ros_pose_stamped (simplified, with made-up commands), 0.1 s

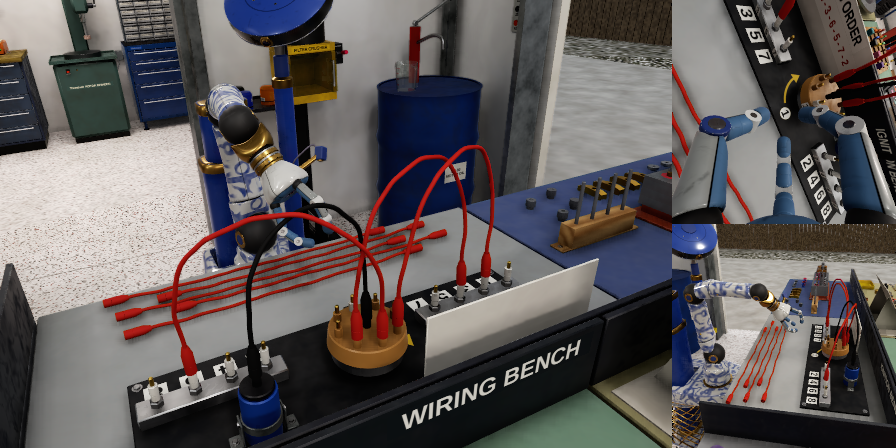R 490 18 165, 61 36 -71, 64 -75 17, 38, tips 0 -27 147, 24 14 146, -24 13 146. Base. Camera 1258 -283 592, -82 36 -45, 42 91 -4
pose: {position: {x: 0.4904, y: 0.0176, z: 0.1645}, orientation: {x: -0.855, y: -0.351, z: -0.377, w: 0.055}}
gripper: {position: 0.0383}
thumb: {thumb_x: 0.0000, thumb_y: -0.0269, thumb_z: 0.1466}
index: {index_x: 0.0236, index_y: 0.0138, index_z: 0.1464}
middle: {middle_x: -0.0236, middle_y: 0.0135, middle_z: 0.1463}
base: {forward: 0.0000, left: 0.0000, turn_left: 0.000}

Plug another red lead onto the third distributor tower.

pose: {position: {x: 0.4727, y: 0.0644, z: 0.1544}, orientation: {x: -0.834, y: -0.424, z: -0.346, w: 0.075}}
gripper: {position: 0.0385}
index: {index_x: 0.0240, index_y: 0.0134, index_z: 0.1465}
middle: {middle_x: -0.0236, middle_y: 0.0132, middle_z: 0.1464}
